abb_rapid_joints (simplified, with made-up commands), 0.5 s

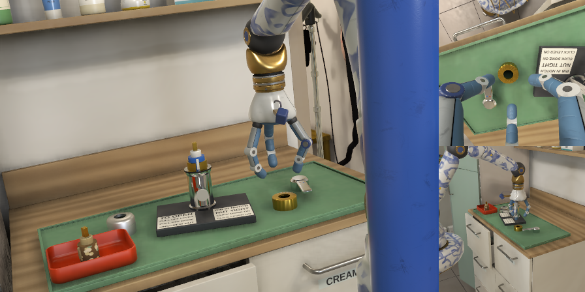R joints 27 24 15 96 -7 61 -47, 511 -123 975, 0 0 -100, 80 61 0, 60, tips 0 -39 146, 33 19 146, -33 19 147. Torso joints 495. Base. Camera -303 412 1278, 86 -44 -25, -48 -87 -12
MoveAbsJ [26.7,23.8,14.8,95.7,-6.7,61.4,-47.2], v10, fine, tool0;
g_MoveTo 60.3;
Set_thumb [0.0,-38.5,146.4];
Set_index [32.9,18.9,146.4];
Set_middle [-32.8,19.1,146.7];
Set_torso [495.4];
Set_base [0.0,0.0,0.0];

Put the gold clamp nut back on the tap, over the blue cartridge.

MoveAbsJ [27.7,25.8,14.9,99.1,-7.9,56.0,-46.7], v80, fine, tool0;
g_MoveTo 60.7;
Set_thumb [0.0,-38.6,146.3];
Set_index [33.2,19.0,146.4];
Set_middle [-32.4,18.8,146.6];
Set_base [-0.1,0.1,0.0];
